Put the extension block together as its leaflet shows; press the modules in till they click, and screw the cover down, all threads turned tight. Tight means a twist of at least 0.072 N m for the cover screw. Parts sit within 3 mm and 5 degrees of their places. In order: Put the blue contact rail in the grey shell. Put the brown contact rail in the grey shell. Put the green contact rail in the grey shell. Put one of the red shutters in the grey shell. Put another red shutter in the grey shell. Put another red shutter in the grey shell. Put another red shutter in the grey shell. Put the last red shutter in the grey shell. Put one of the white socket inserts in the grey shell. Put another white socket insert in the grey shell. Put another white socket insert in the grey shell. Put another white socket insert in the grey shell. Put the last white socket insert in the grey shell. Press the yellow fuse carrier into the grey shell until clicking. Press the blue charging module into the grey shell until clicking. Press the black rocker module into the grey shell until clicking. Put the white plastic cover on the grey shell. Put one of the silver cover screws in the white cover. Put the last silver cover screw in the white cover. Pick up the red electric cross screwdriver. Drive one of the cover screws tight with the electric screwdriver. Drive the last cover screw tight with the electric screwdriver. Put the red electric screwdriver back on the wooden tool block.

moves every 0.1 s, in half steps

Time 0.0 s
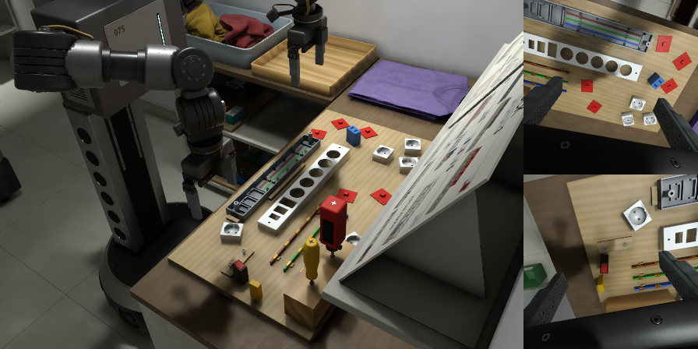C539 R461673439500600500555500584110e402587435 L517645519500600500554500584110e496570579

hold
B500500505
B500500517
B500500535
R504498504 L504500506 B500500550
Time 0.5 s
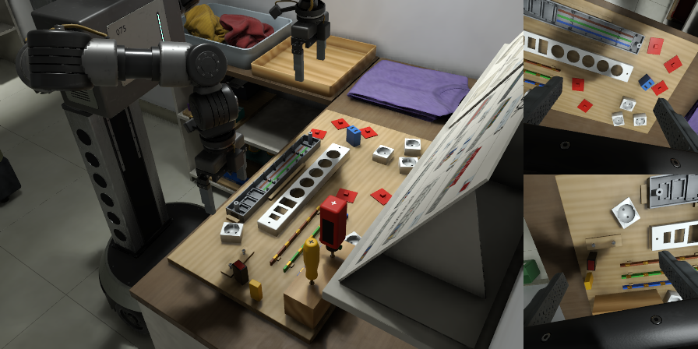C539 R470673445500600500549500587110e408587436 L520645528500600500549500587110e496570585

R506498506 B500500562
B500500569
L500500504 B500500570
B500500567
R498500500 B500500558
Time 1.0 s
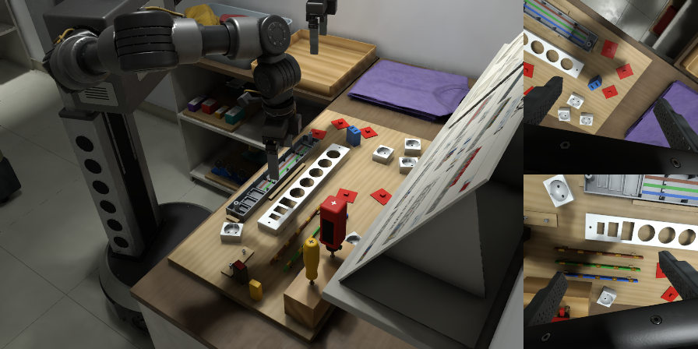C539 R500672471500600500526500596110e441587448 L527645565500600500526500597110e490570613

B500500546
L498500496 B500500530
R498500496 B501500513
R496500494 L498498492 B509500499
B523500491
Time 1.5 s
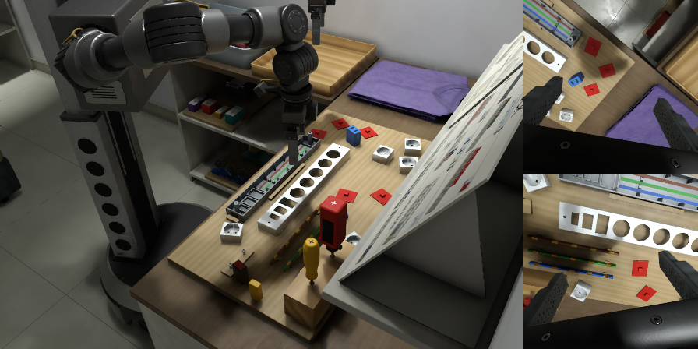C539 R508672479500600500520500598110e454587454 L529645574501600500519500598110e488570623

B538500486
B548499483
B554499481
B554499483
B547499485
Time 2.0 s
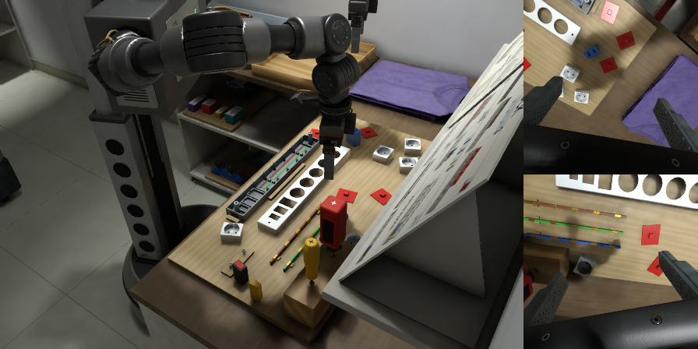C539 R528673466500600500526500597110e471587444 L555646559500600500525500597110e514570611

B535500488
B518500494
hold
hold
hold
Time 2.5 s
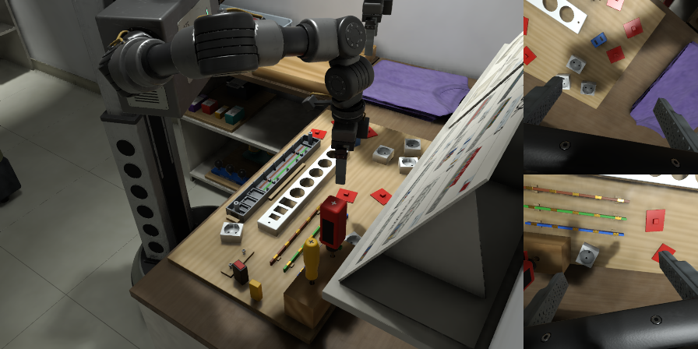C539 R532672462500600500527500596110e477587440 L561645555500600500527500596110e524570606

hold
hold
hold
hold
hold
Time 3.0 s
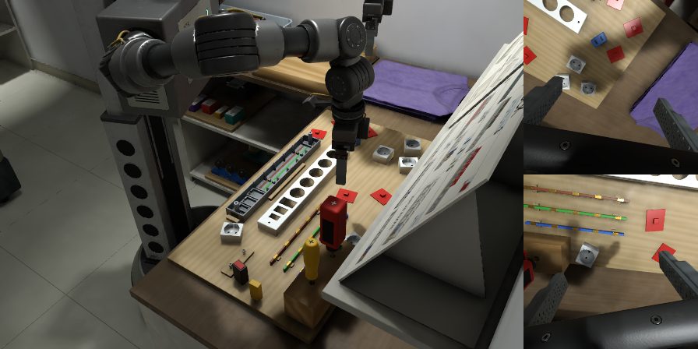C539 R532672462500600500527500596110e477587440 L561645555500600500527500596110e524570606

hold
hold
R500500498500498500500
R496500496500492500500
R492498492500482500460
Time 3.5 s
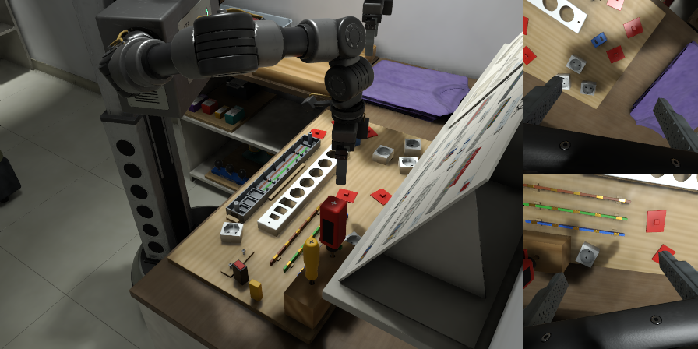C539 R532673461500600500524500597110e477587440 L561645555500600500527500596110e524570606

R487500483500466500460
R483500475500450500460
R479500469500440500460
R477502469500434500460
R475516467500432500460e477496481
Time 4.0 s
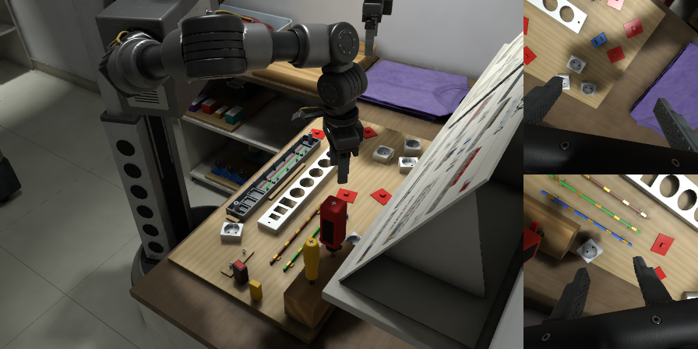C539 R528673455500600500479500598046e472586436 L561645555500600500527500596110e524570606

R475536467500432500469
R477562467500432500500e487538468
R477586467500434500500e493560464
R477600467500436500500e493578460
R479598471500442500500
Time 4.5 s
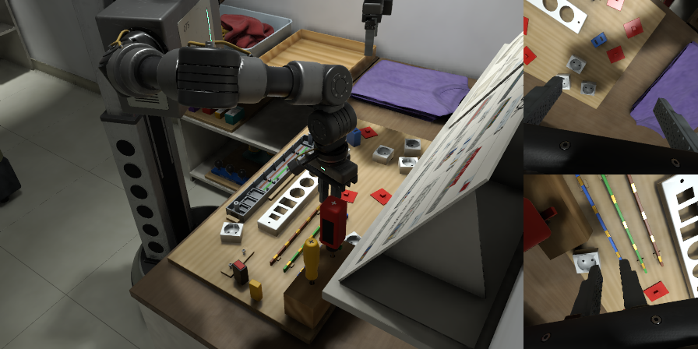C539 R522691447500600500431499573022e469595429 L561645554500600500527500596110e524570606

R483576479500454500500e497562476
R489550486498470498500e495544482
R494524494498484498500e494526488
hold
R500500500500500500500
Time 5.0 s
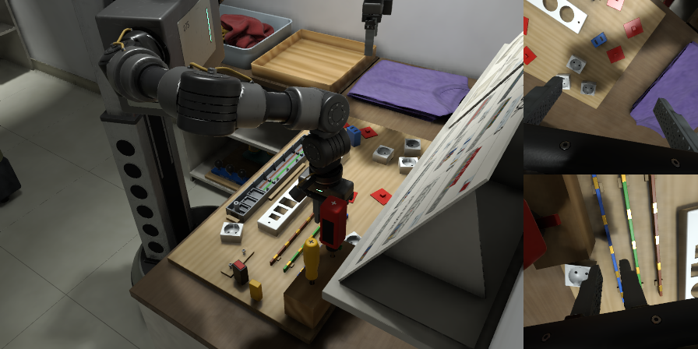C539 R520700445500600500419500558022e468605425 L561645555500600500527500596110e524570606

hold
hold
R500506502
R500516502
R500532502
R500544500
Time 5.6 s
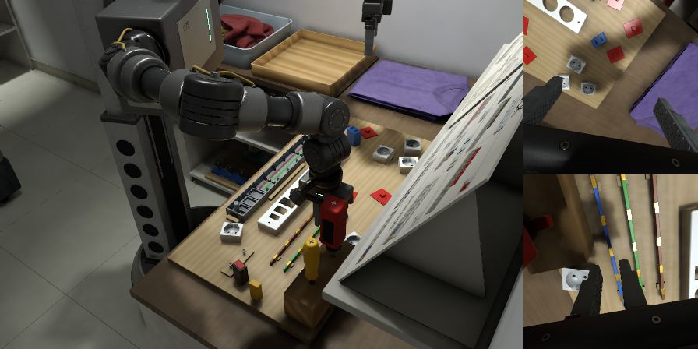C539 R520704445500600500419500559022e469607425 L561645555500600500527500596110e524570606

R500552500
R500556500
R500550500
R500542500
R500530500
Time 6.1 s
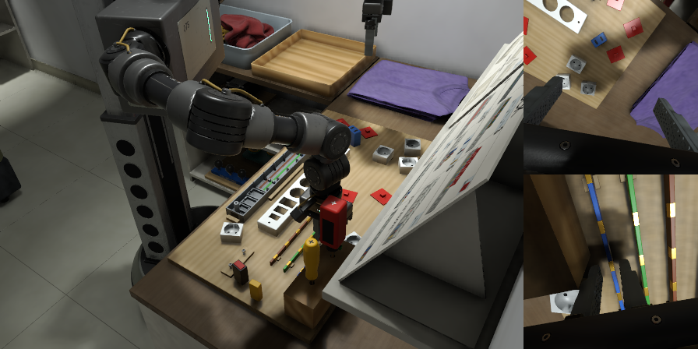C539 R520716445500600500419500559022e471614425 L561645555500600500527500596110e524570606

R498520500
R500508500
hold
hold
R500500500500500500478
hold
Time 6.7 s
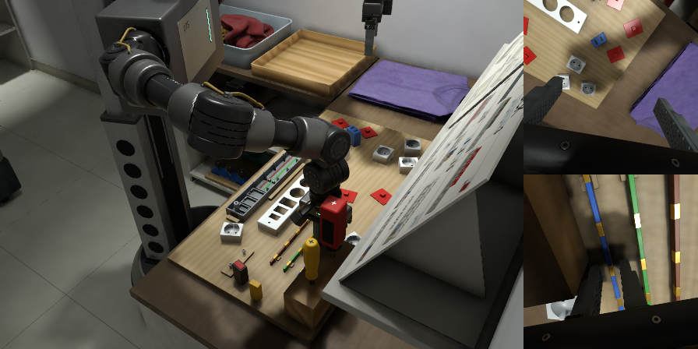C539 R520717445500600500419500559020e472616425 L561645555500600500527500596110e524570606

hold
hold
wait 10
R500494500
R500480500
R500460502
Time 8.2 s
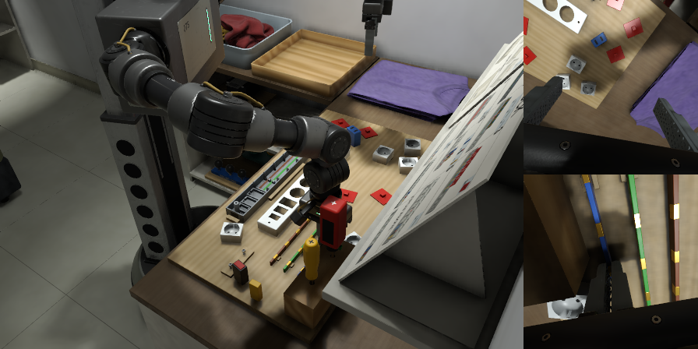C539 R520716445500600500419500559004e471615425 L561645554500600500527500596110e524570606

R498442502e490458500
R495444514
R493462532
R486482560500500498500
R481494585498500496500
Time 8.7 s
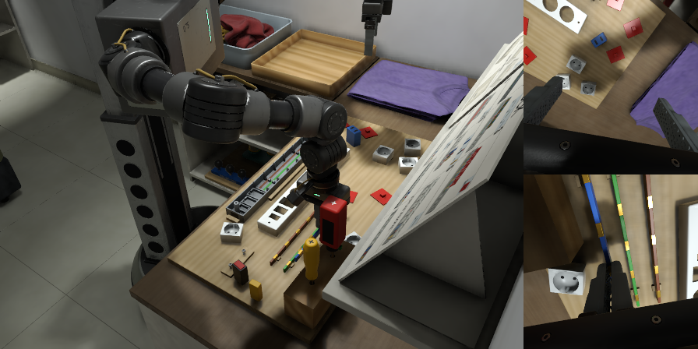C539 R519706450501600500419501559004e470609426 L561645555500600500527500596110e524570606

R476498605496500496500
R474500615496500496500
R474500615e550494546
R474500615498500496500e556492556
R474500615498500496500e562496566
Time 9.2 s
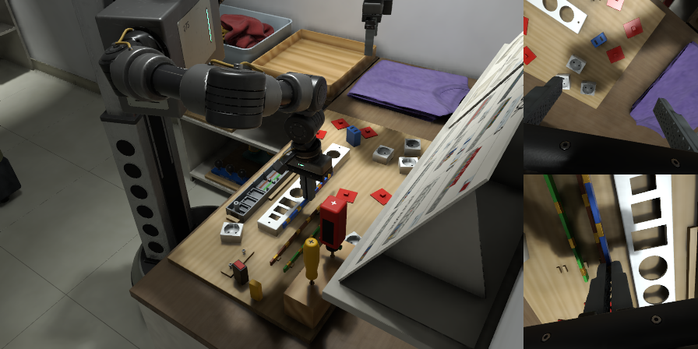C539 R513706477504600497419505559004e480608435 L561645555500600500527500596110e524570606

R472500615498500496500e563496576
R474500615498500496500e565498584
R474498615498500496500e565498594
R474498611498500496500e560500600
R474500605496500496500e556496606
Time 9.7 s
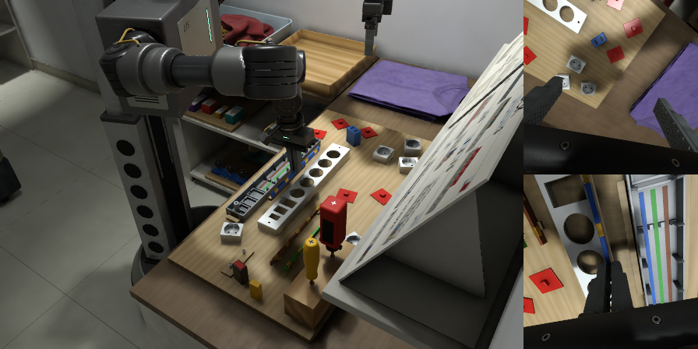C539 R506706504508600494420510559004e496607456 L561645555500600500527500596110e524570606

R479502589
R484506565
R491508538
hold
hold
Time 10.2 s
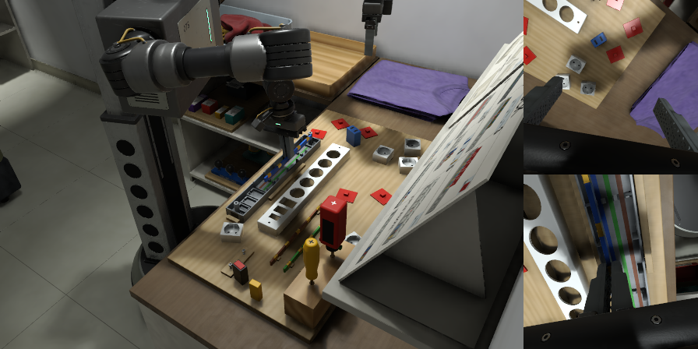C539 R503707518509599493420512559004e502608471 L561645555500600500527500596110e524570606

hold
hold
R500504500
R502512500498498498500
R502526498
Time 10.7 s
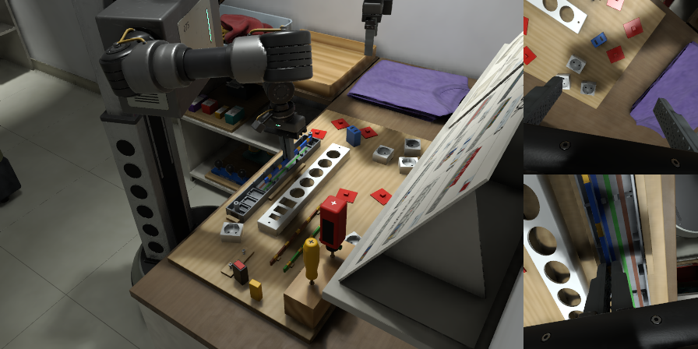C539 R503709518510599493420512558004e503609471 L561645555500600500527500596110e524570606

R500534498
R500534500
R500530500
R500522500
R500514500
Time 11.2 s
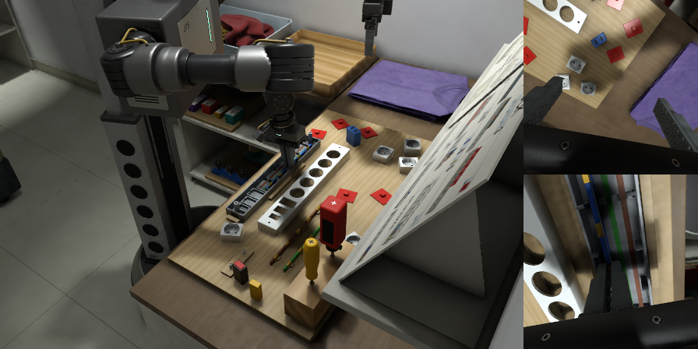C539 R503716518510599493420513558004e504616472 L561645555500600500527500596110e524570606

hold
hold
hold
R500500500500500500510
R500500500500500500505
R500498500
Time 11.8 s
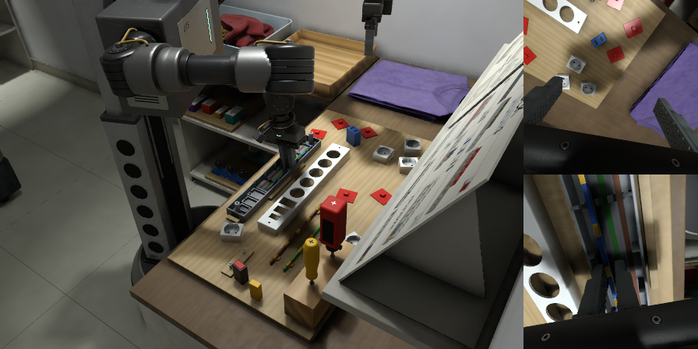C539 R503716518510599493419512558012e504616472 L561645555500600500527500596110e524570606

R502484498
R502468496
R500458490
R499456478502500500515
R500470450502500504500
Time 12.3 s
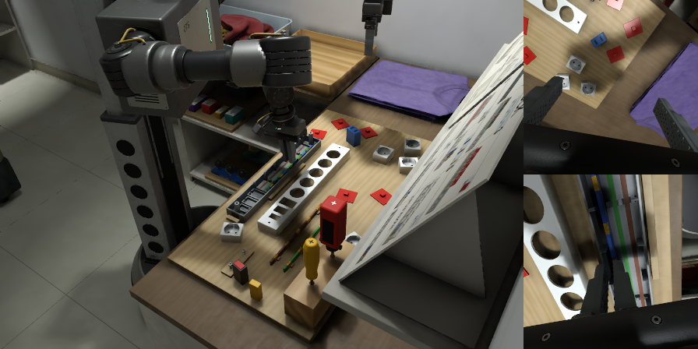C539 R503708515510599493419512558016e502610469 L561645555500600500527500596110e524570606

R501486420504500504500e457482408
R502498392504500506500
R504500380504500506500
R502500378504500506500
R503500376504502506500
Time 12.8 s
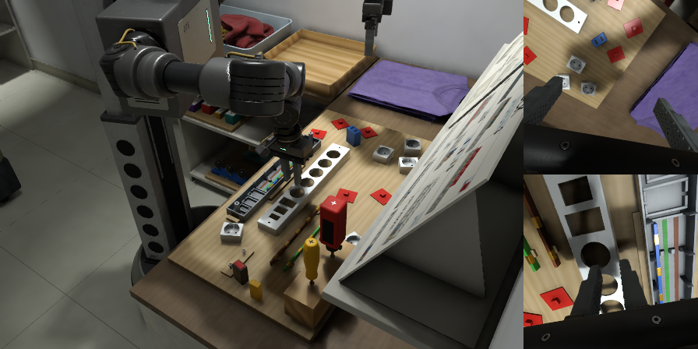C539 R504708489505600496419506558022e488609443 L561645554500600500527500596110e524570606

R503500376504500504500e412500403
R503500376504500504500e413500417
R502504380504500504500e420502433
R502510390502500506500
R501522414502500504500
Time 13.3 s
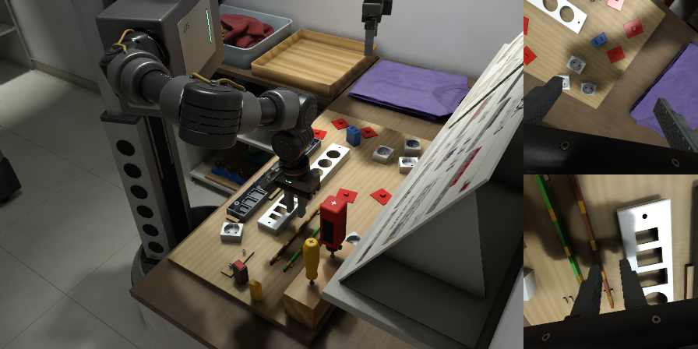C539 R505709461501600500419501558022e468610424 L561645554500600500527500596110e524570606

R502528442
R501524472
hold
R500500500
hold
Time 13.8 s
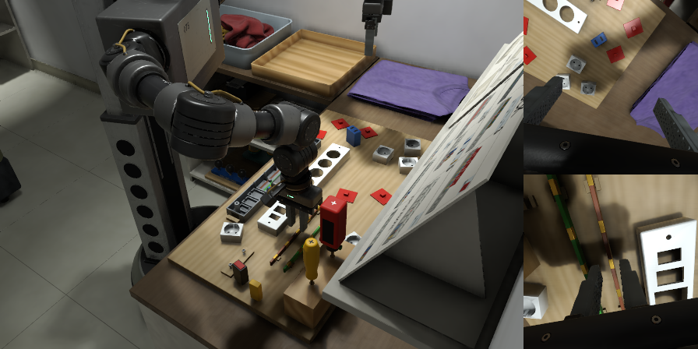C539 R505713456501600500419500559022e465613421 L561645555500600500527500596110e524570606

hold
hold
R502504500500502502500
R502510502
R500518502500502500500
R500522500
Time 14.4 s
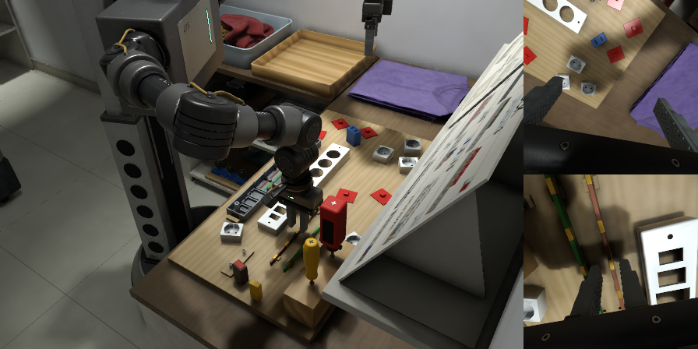C539 R505714456500600500419500559022e466614421 L561645555500600500527500596110e524570606

R500520498
R500514500
hold
hold
hold
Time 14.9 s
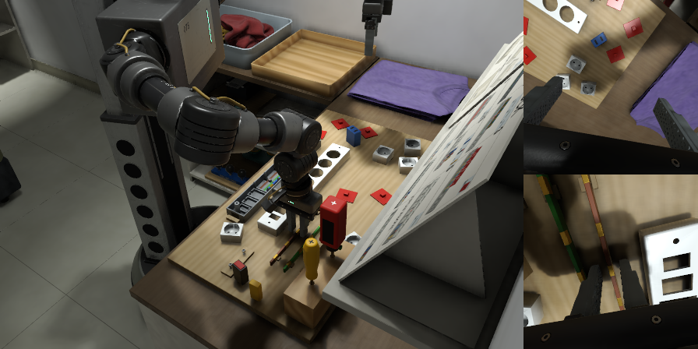C539 R505717456500600500420500560022e466616421 L561645555500600500527500596110e524570606

R500500500500500500478
hold
R500502500
hold
hold
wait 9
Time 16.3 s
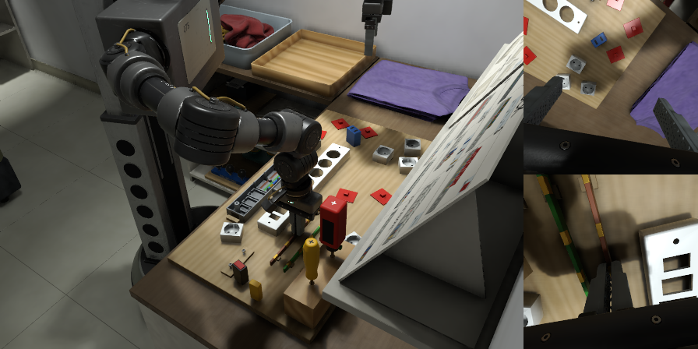C539 R505717456500600500419500559004e466616421 L561645555500600500527500596110e524570606

R500492500
R500478500
R500458508
R499442522500502502500
R496444548502500502500e517460519
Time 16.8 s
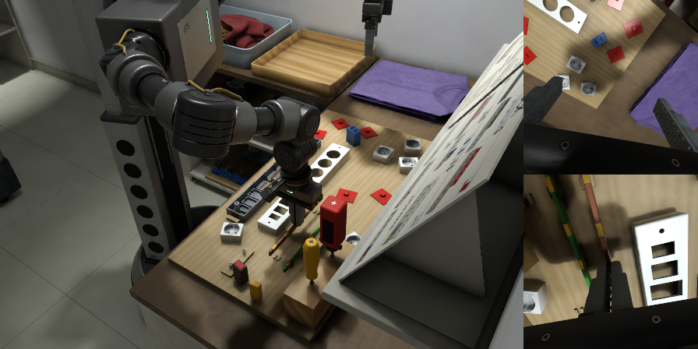C539 R505709458500600500420500560004e465612421 L561645554500600500527500596110e524570606

R493464582504500504500e539468533
R490484606504500506500e558486546
R488496620504500506500e570496559
R487498624504498506500e574502565
R487500626506498506500e572504569
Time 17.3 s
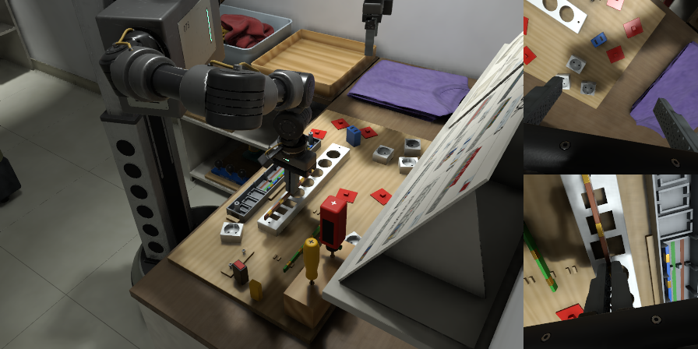C539 R502706484496600503420495559004e479608433 L561645555500600500527500596110e524570606

R485500628506498506500e571506577
R487500626506500504500
R487500626504500504500
R488498620504500506500
R490500602
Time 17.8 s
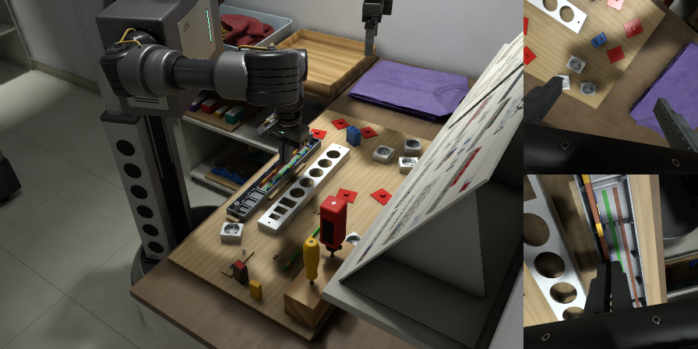C539 R499706513491599506420489559004e495610453 L561645555500600500527500596110e524570606

R491506574504500504500
R494508542
R497504518
hold
R500500500
hold
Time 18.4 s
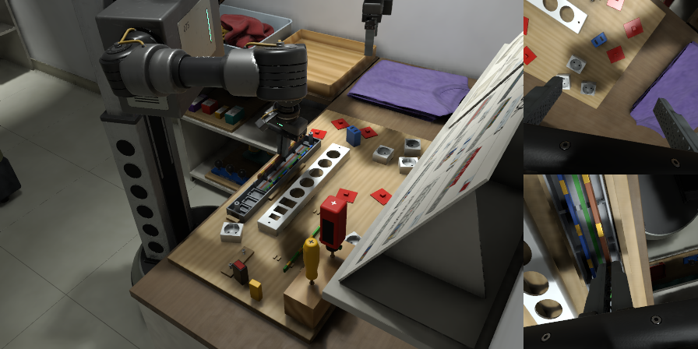C539 R498707521490599507420488559004e499612461 L561645554500600500527500596110e524570606

R500502500
R500506500
R500512500
R498524500e504514504
R498534500e506518508
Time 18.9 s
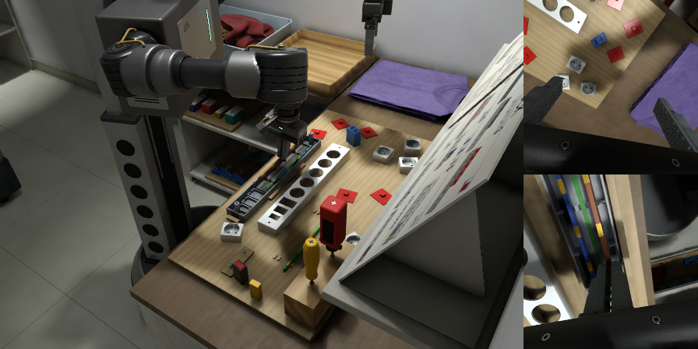C539 R498710521490599507420487559004e500614462 L561645555500600500527500596110e524570606

R500536500e506522508
R500530500e504524504
R500522500e502520502
R500514500e500516498
Re500506502
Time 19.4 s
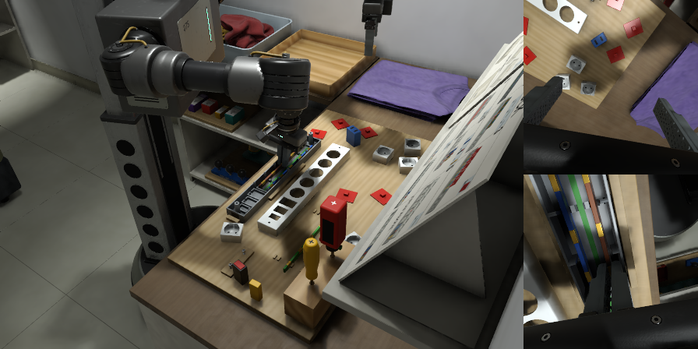C539 R498716521490599507420487558004e501619462 L561645555500600500527500596110e524570606

hold
hold
hold
R500500500500500500510
R500500500500500500505
R500498500
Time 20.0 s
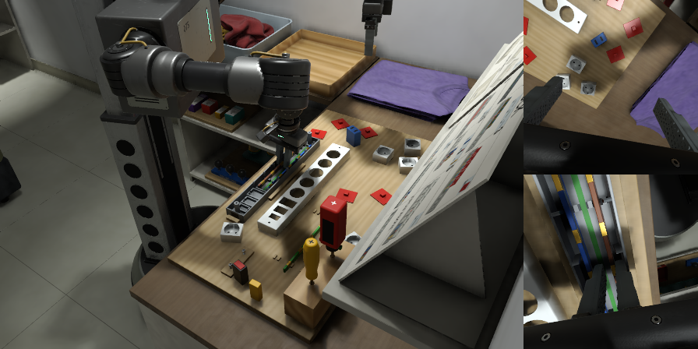C539 R498716521490599507420488558013e501619463 L561645555500600500527500596110e524570606

R500486500
R500470498
R500458492
R503454480500500498514
R508468454498500498500
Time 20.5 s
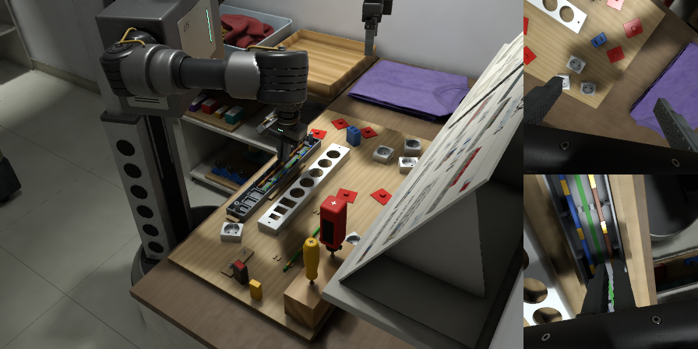C539 R499710520490599507420488558007e499613460 L561645555500600500527500596110e524570606

R515484424498500498500
R520498399496500498500
R522500385496500496500
R522500379496500494500e441488422
R522500381496500494500
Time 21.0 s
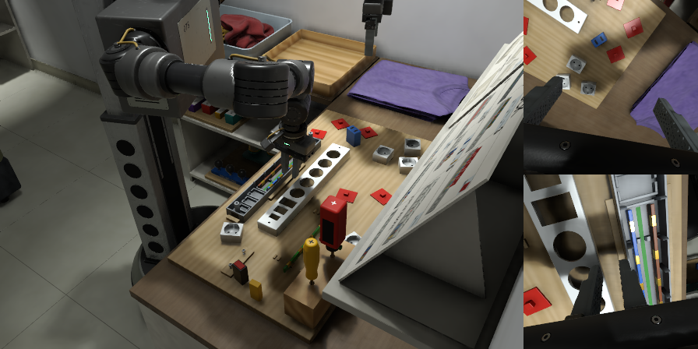C539 R503708500493600505420491559021e488610443 L561645554500600500527500596110e524570606

R522500381496500494500
R524500381496500496500
R524500381496500496500
R524502381496500496500e446494454
R522506383494500494500
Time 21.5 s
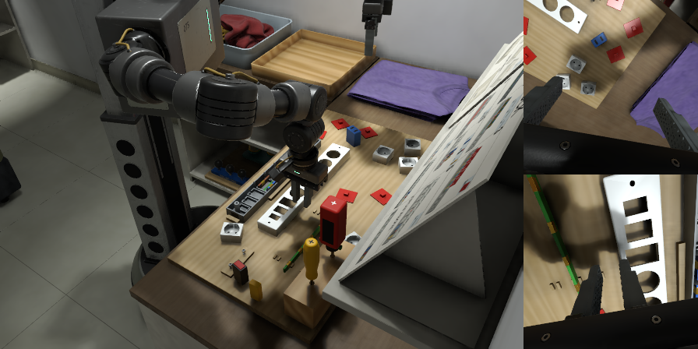C539 R509708471497600503419496559021e474610428 L561645555500600500527500596110e524570606

R520510393
R515520418496500496500
R510528444
R505522474
R502510490
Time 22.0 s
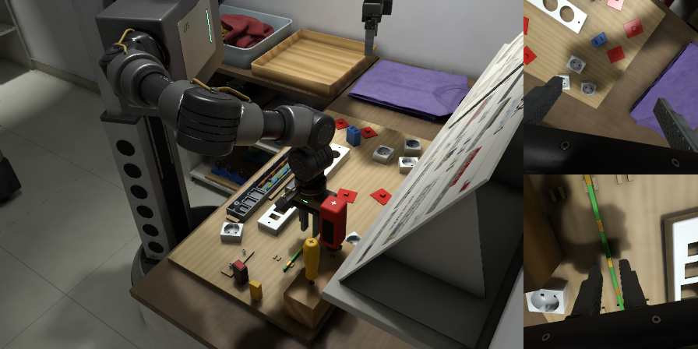C539 R513712450500600501419499559021e467612423 L561645554500600500527500596110e524570606

hold
hold
hold
hold
R500510502 L496514506500508500500
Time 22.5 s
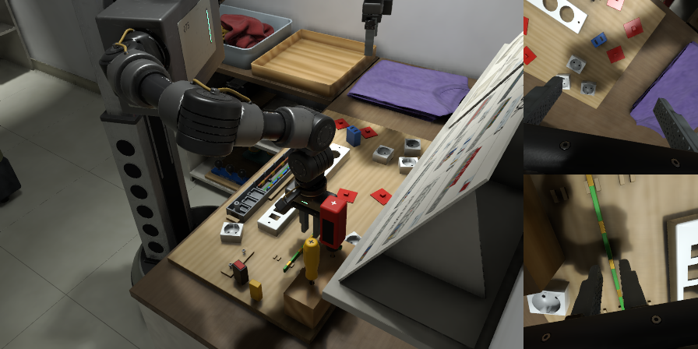C539 R513713450500600500419500559021e467613423 L561645554500600500527500596110e524570606

R500518502 L490530512500518500460
R500522502 L481558523500534500460
R500520502500500500478 L475580531500548500460
R500514500 L469596539500556500500
L466602541500560500460e528534549
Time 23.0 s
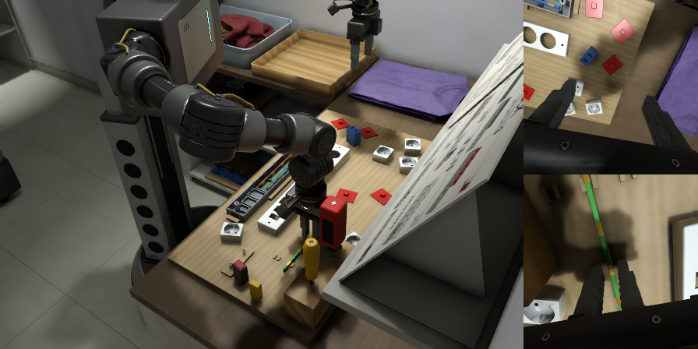C539 R513717450500600500419500559010e468616423 L556662561500600500558499582073e529575615

L462604543500562500460e526536543
L464604541500562500460e525540535
L465606539500560500463e527548529
L469608537500556502500e527554521
L475608529500542502500e528560511
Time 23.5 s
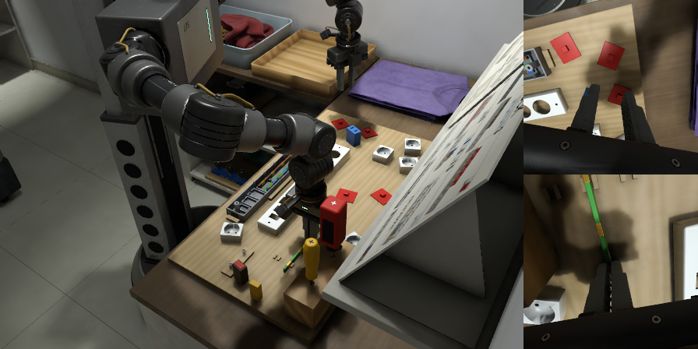C539 R513717450500600500419500559004e468615423 L548688570500600500590500545028e535586622

L483612521500530500500e526568499
L490610510498516500500e528584497
R500498500 L496602504e526590497
R500486502 L500578502e520576501
R500470504 L500550502
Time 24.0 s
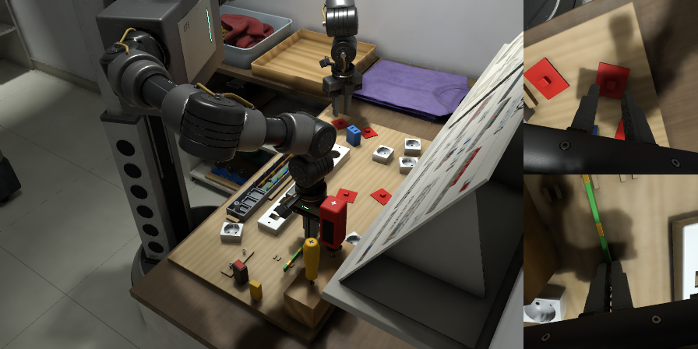C539 R513716450500600500419500559004e468615423 L546711572500600500594500535028e542604622

R498444512 L500522500500500498500
R493426526 L498508500
R490432554e507454514
R487452582e525462527
R484476603
